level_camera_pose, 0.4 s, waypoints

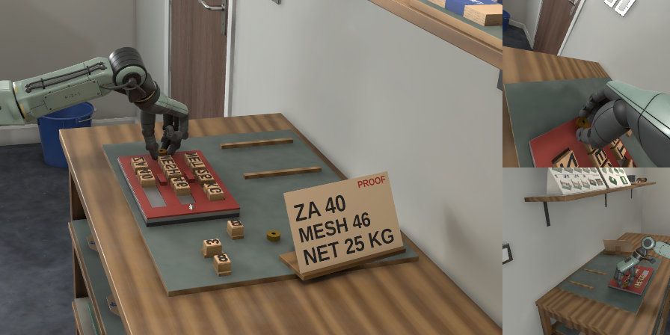R -168 763 1783, 1 100 2, 60 -2 80, 21, tips 19 35 149, 31 76 150, 8 74 150, -14 48 80. Base. Camera 819, 2 41 91, 100 -5 0
R458691696501600502560498580021t500500500i500500500m500500500r500500500 B500500500

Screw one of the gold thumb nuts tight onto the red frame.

R458691696502600502579497561001t503531489i497483494m499486493r500500496
